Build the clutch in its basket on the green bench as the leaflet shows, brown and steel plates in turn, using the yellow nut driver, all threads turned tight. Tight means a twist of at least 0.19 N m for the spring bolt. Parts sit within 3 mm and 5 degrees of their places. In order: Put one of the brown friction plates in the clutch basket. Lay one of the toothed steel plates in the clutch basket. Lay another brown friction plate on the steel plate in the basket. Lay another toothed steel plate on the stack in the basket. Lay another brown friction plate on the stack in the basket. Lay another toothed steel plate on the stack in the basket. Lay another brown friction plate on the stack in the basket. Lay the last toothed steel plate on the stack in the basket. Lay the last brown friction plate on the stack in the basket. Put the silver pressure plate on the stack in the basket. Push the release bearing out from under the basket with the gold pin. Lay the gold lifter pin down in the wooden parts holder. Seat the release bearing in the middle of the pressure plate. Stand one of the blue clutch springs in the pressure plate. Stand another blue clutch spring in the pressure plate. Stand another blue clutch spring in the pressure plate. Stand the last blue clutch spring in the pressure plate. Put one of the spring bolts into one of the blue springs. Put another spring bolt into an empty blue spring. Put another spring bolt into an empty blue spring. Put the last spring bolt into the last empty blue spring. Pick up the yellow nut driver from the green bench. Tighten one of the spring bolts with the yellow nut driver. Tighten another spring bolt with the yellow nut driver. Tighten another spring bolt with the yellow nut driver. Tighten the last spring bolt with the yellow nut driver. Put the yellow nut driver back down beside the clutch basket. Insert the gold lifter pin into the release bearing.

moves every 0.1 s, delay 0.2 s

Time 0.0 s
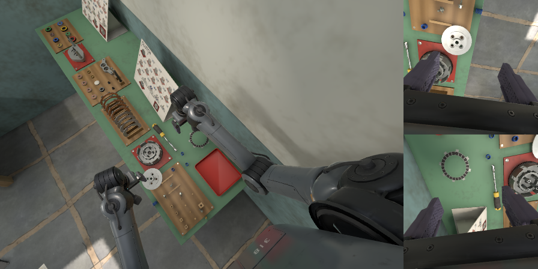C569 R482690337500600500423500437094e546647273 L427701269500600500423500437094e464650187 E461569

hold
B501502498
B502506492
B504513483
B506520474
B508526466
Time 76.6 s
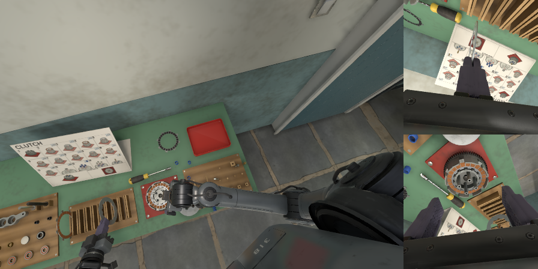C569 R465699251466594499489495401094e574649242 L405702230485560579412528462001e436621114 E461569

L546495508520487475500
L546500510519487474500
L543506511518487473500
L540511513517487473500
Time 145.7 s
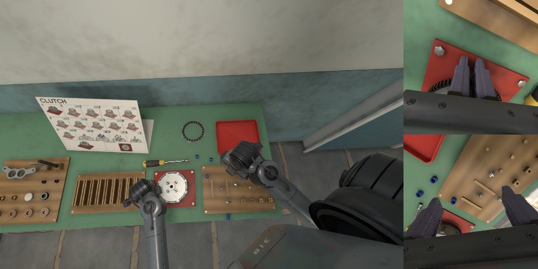C568 R531687287500600500574500433094e596640225 L446724265500600500473500596011e474651183 E461569

L498500506500507500500
L499500506500507500500
L499500506500507500500
L499500505500507500500
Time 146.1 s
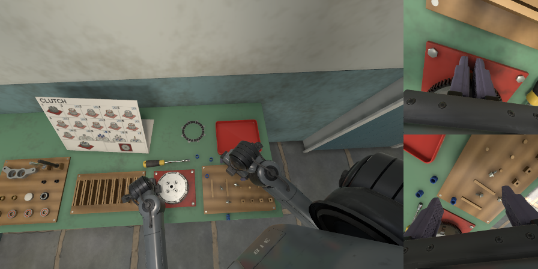C568 R531687287500600500574500433094e596640225 L445724267500600500483500599011e473651185 E461569

L499500506501507500500
L500500506501507500500
L500500506500507500500
L500500506500507500500
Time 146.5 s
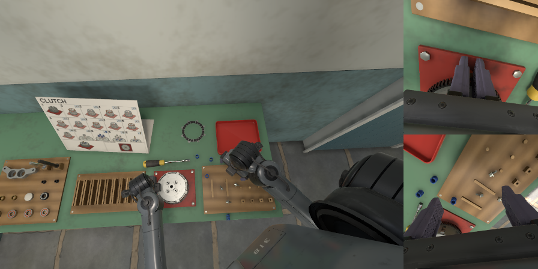C568 R531687287500600500574500433094e596640225 L445724270500600500494500600011e472651186 E461569

L500500506500507500500
L500500505500507500500
L501500505500507500500
L501500506500506500500
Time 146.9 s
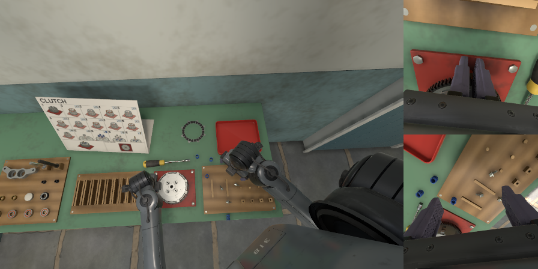C568 R531687287500600500574500433094e596640225 L445724272500600500505500600011e471651188 E461569

L501500506500506500500
L501500506500507500500
L501500506500507500500
L501500506500506500500
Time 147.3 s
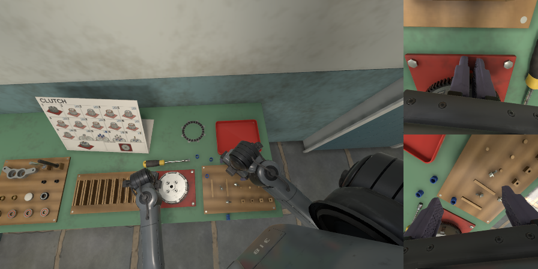C568 R531687287500600500574500433094e596640225 L445724275500600500515500599011e470650190 E461569

L501500506500506500500
L502500505501506500500
L502500505500506500500
L502500505500506500500
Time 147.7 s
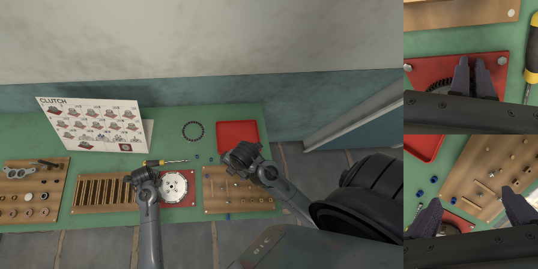C568 R531687287500600500574500433094e596640225 L446724277500600500525500597011e469650192 E461569

L502500506500506500500
L502500505500506500500
L502500505500505500500
L502500505500505500500
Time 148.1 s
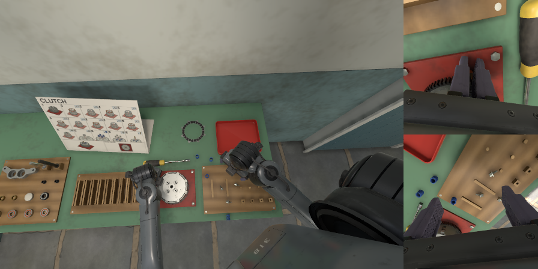C568 R531687287500600500574500433094e596640225 L447724280500600500534500594011e468650194 E461569

L502500505500505500500
L503500505500505500500
L503500505500505500500
L502500505500504500500
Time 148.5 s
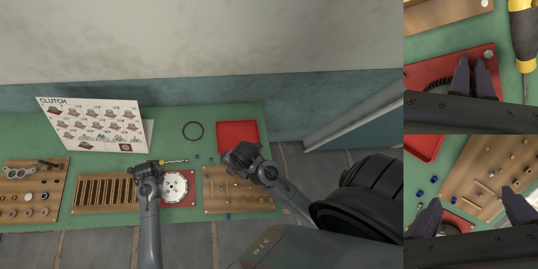C568 R531687287500600500574500433094e596640225 L447724282500600500541500591011e467649196 E461569

L502500504500503500500
L502500503
L503500504500501500500
L503500505
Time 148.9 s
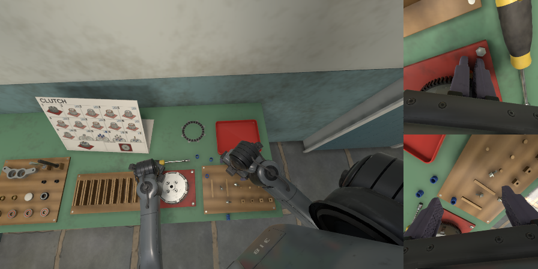C568 R531687287500600500574500433094e596640225 L448724284499600500546500589011e467649197 E461569

L503500505500501500500
L503500505
L503500505
L503500505
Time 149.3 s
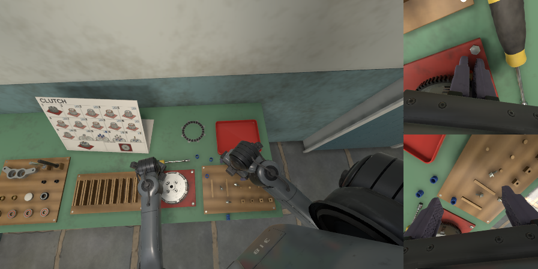C568 R531687287500600500574500433094e596640225 L450724286499600500547500588011e467648199 E461569

L503500505
L503500504
L503500504
L503500505
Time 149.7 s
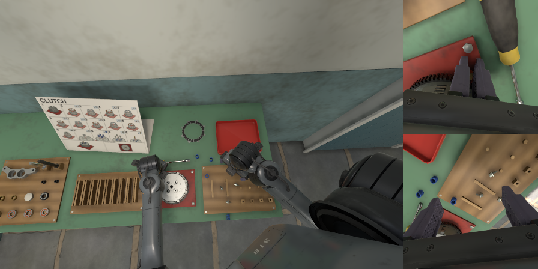C568 R531687287500600500574500433094e596640225 L451724288499600500547500588011e467648201 E461569

L503500505
L504500504
L505500504
L505500504
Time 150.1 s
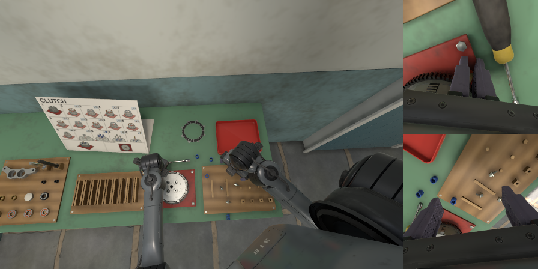C568 R531687287500600500574500433094e596640225 L452724290499600500547500588011e467647203 E461569

L504500504
L504500503
L503500502
L501500501
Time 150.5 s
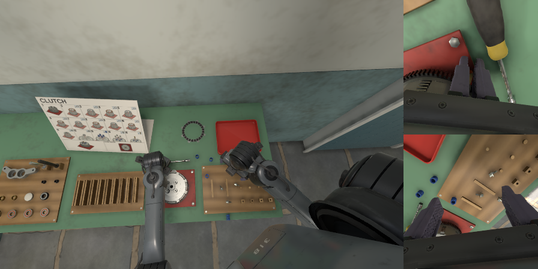C568 R531687287500600500574500433094e596640225 L454724291499600500547500588011e468647205 E461569

hold
hold
L498500500
L496500500500499499500
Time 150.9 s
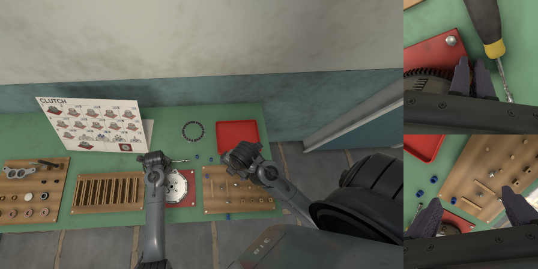C568 R531687287500600500574500433094e596640225 L455724292499600500547500588011e468646205 E461569

L494500501500497499500
L494500501500496500500
L494500501500494500500
L495500500500491500500
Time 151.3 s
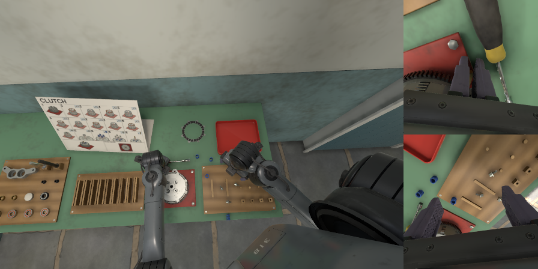C568 R531687287500600500574500433094e596640225 L453724292500600500544500590011e467646206 E461569

L496500500500489500500
R499500501500500501460 L498500500500488500500
R494501503503495503460 L498500500500487500500
R486502506506489506460 L498500500500487500500
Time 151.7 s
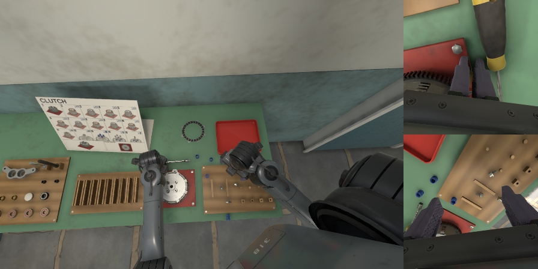C568 R531687287500600500574500433094e596640224 L451724292500600500529500596011e468646206 E461569

R476504511510482510460 L499500500500487500500
R466505514513476513461 L499499500500488500500
R458507514514473512500 L499497500500489500500
R451508514513472510500 L499492500500490500500
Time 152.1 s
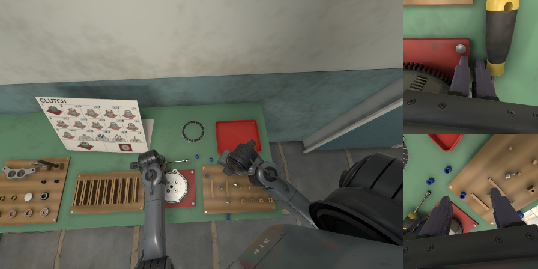C568 R521688291485598512587519455047e596640224 L450724292501600500510500599011e469646207 E461569

R445510513511474506500 L499484501
R440512509508477501500 L497476500500498501500
R441514506504483495500 L492472496502497502500
R441516502498490490500 L485470490504494503500
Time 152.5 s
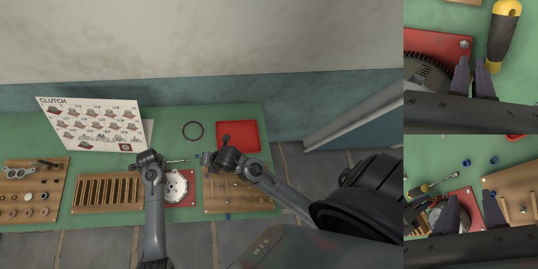C568 R498693297471594519595531495036e592646242 L450718292500600501500499600011e468646205 E461569

R443517498492496485500 L475469480507489504500
R447516494489500482500 L467468473511484506500
R461518492489502484500 L465468465514479506500
R477521492492502489500 L468470459515474504500
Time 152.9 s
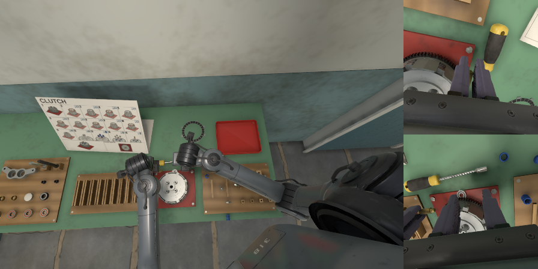C568 R473700296490599508599510502036e562651257 L440704285492599512485487598011e464650191 E461569

R491520493496501495500 L479476455514470500500
R498515496499501499500 L490483454512468497500
R501508499 L504492456509467494500
R501503500500500500500 L516502457505467492500
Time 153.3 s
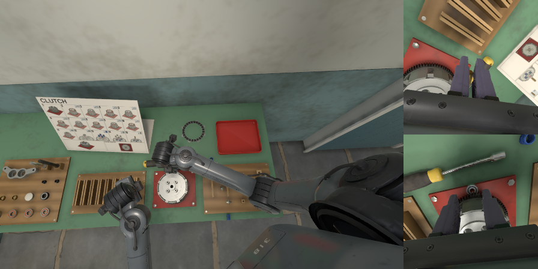C568 R467709294500600500600500499036e550650260 L430692266483595526446468578011e467651168 E461569

L530512460501467490500
L541519463497467488500
L549524467494469487500
L552528470492471487500
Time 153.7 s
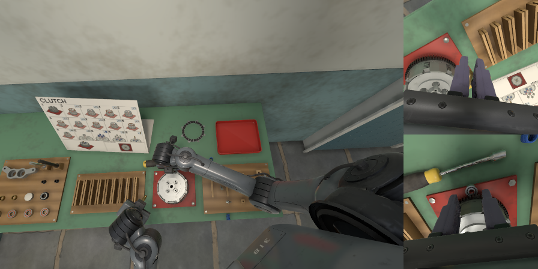C568 R467709293500600500600500499036e550650260 L442696248484597521411477540011e463648153 E461569

L552530475491474488500
L549531480491478490500
L537531487493485493500
L523531492495491495500
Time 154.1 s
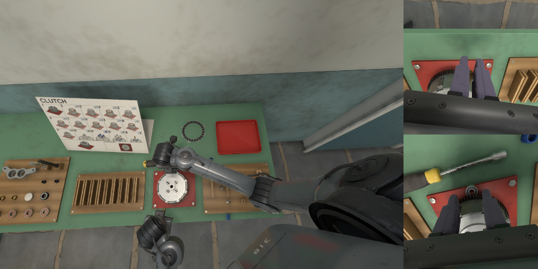C568 R467709293500600500600500499036e551650260 L464709237496600505400496504011e463648153 E461569

L511529496e556499506
L503526499500499500500
L500520500
L499513499500500501500
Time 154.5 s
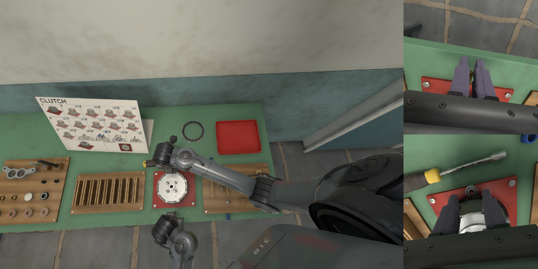C568 R467709294500600500600500499036e550650260 L471722235501600500400501496011e485648155 E461569

L499508499
L500505500
hold
hold
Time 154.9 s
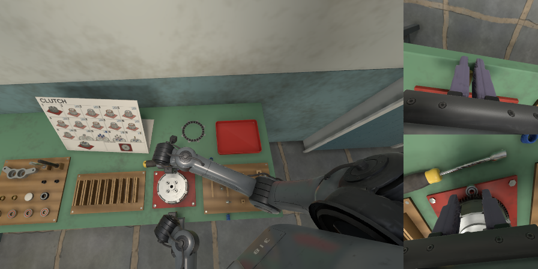C568 R467709293500600500600500499036e551650260 L471726235500600500400500496011e491647156 E461569

hold
hold
L500500500500500500510
L499500500500500500507
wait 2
R500501500 L500499501
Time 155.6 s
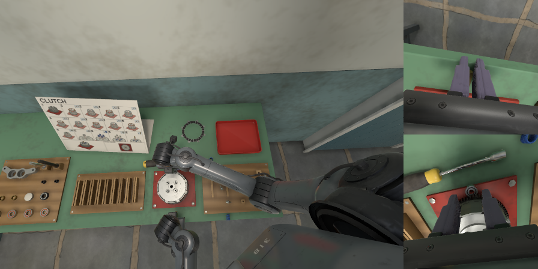C568 R467709293500600500600500499036e551650260 L470726235500600500400500496015e491647156 E461569

R500505500 L500492501
R500509501 L500483500
R499515501 L499473500
R499520501 L497467501501500501500
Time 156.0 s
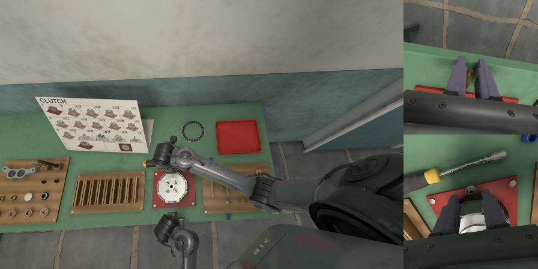C568 R467711294500600500600500499036e550650260 L470724235500600500400500496018e486647155 E461569

R499520500 L490467501504502504500
R500516499 L484470500507505507540
R501514499 L479474501511507510540e468489478
R500513499 L474478503515508512540e509487461
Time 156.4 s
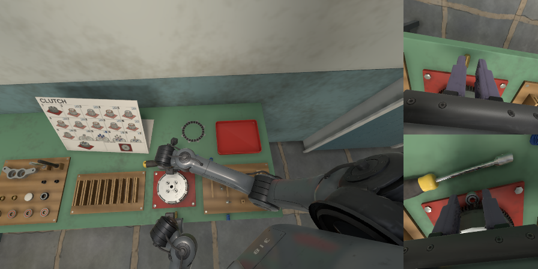C568 R466719294500600500600500499036e550650262 L467710235495600505400495498018e460647152 E461569

R500510498 L477483503516508510540e542485453
R501506498 L482487502515508508540
R501503499 L484489502514507506540
R499502499 L484489502513507504540
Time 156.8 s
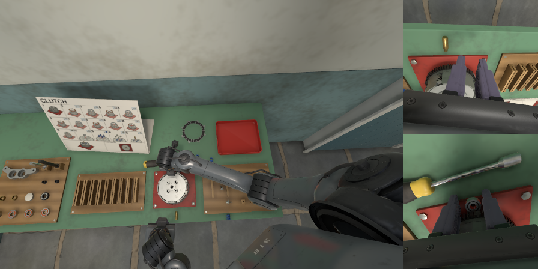C568 R467724293500600500600500499036e549650263 L458701236482595527402480507034e470641135 E461569

L486488501513507503538
R500500500 L487487500514508502500
L486486501515510501500
L485483500515513499500
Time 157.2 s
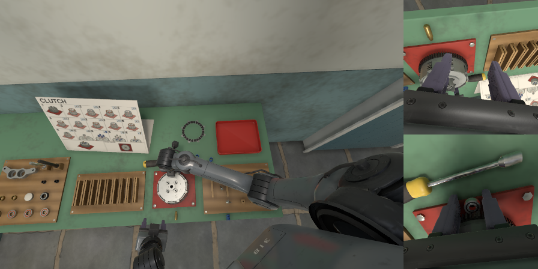C568 R466724293500600500600500499036e549649263 L451696237481586546405472512062e474632122 E461569

L483477499516516497500
L481472497516520494500
L480466494512525490500
L479460491505527487500
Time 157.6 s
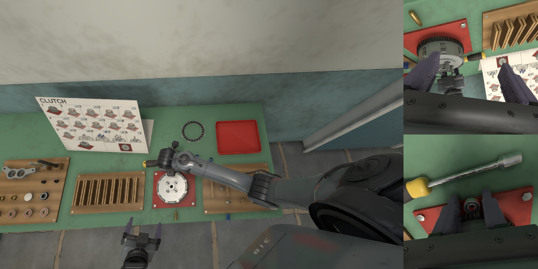C568 R467724293500600500600500499036e549649263 L444687237494573568408470525093e455621113 E461569

L479457487495525486500
L481459484486521487500
L485469486484513491500
L490480490487507494500
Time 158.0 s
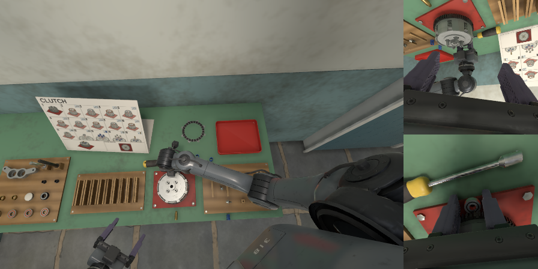C568 R466724293500600500600500499036e549649263 L436670233533570564419486557093e421603118 E461569

L497491495493503497500
hold
L500500499
hold
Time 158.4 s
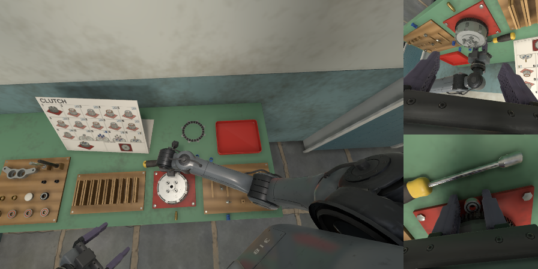C568 R466724293500600500600500499036e549649263 L432663229543576549424501565093e412597123 E461569

hold
hold
R500500499500500500463
hold
hold
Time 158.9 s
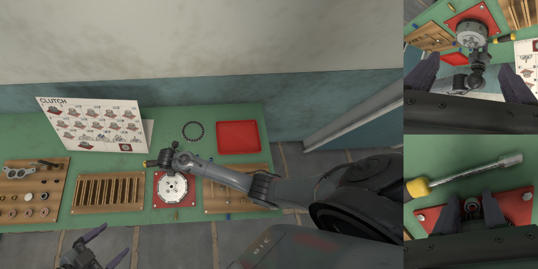C568 R466724293500600500600500499036e549649263 L432663229543576549424501565093e412597123 E461569

hold
hold
hold
hold
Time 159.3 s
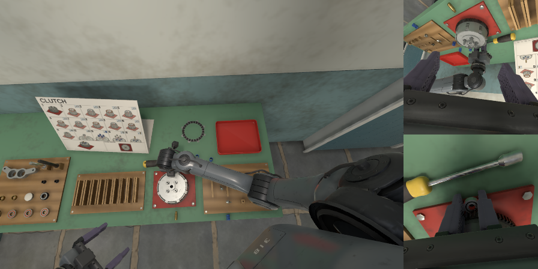C568 R466724293500600500600500499024e549649263 L432663229543576549424501565093e412597123 E461569

hold
R500500502
R500500505
R500498508
R500495509
R500485508
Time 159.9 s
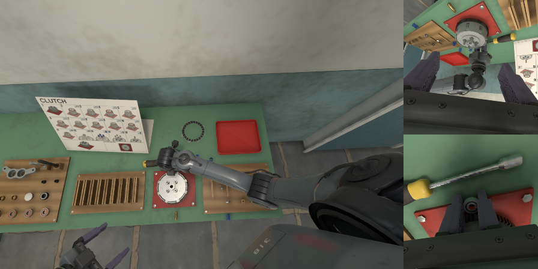C568 R466724295500600500600500499024e549649263 L432663229543576549424501565093e412597123 E461569

R500477506501499500500
R502479507500496500500
R504485510500492500500
R505491512500487500500
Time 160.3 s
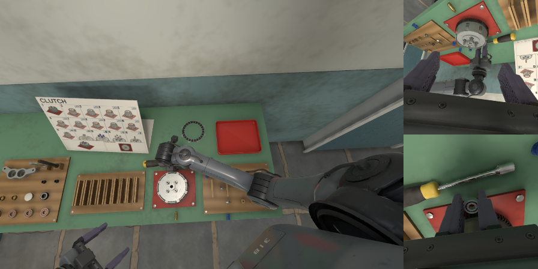C568 R467716298500600500600500502024e549649263 L432663229543576549424501565093e412597123 E461569

R506497514500484499500
R507500516500483500500
R507501516500482500500
R507501515500482500500
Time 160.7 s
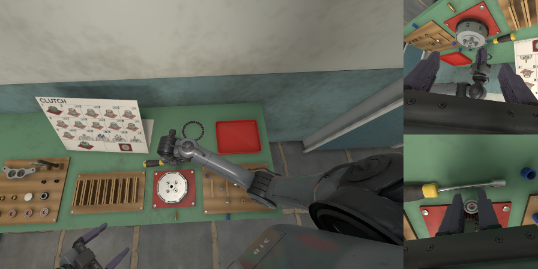C568 R469714304500600500597500524024e549649265 L432663229543576549424501565093e412597123 E461569

R507500515500482500500
R507500515500482500500e501499503
R507501515500482500500
R507501514500483500500 L500500500
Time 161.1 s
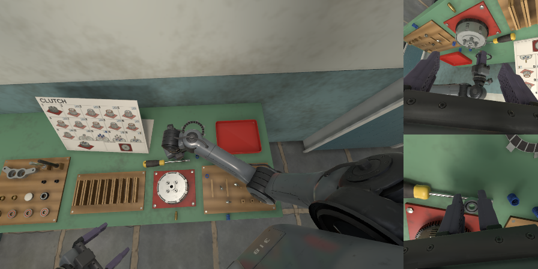C568 R473714311500600500586500550024e550649267 L432663229543576549424501565093e412597123 E461569

R507501516500483500500
R507506513500486500500
R505511509500489500500
R502517505500494500500
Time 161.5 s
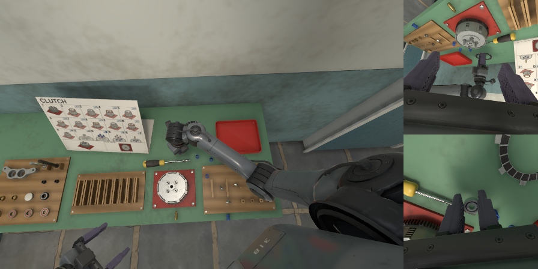C568 R476716317500600500572500570024e550648271 L432663229543576549424501565093e412597123 E461569

R500520502500498500500
R500518501
R500513500
R500508500
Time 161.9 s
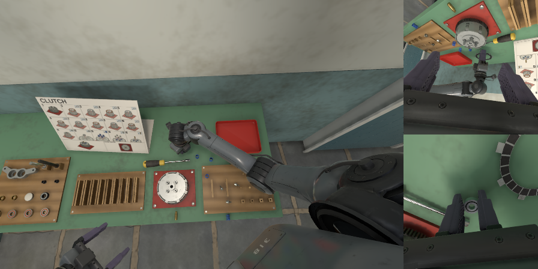C568 R476724318500600500567500574024e550647275 L432663229543576549424501565093e412597123 E461569

R500504500
R500502500
hold
hold
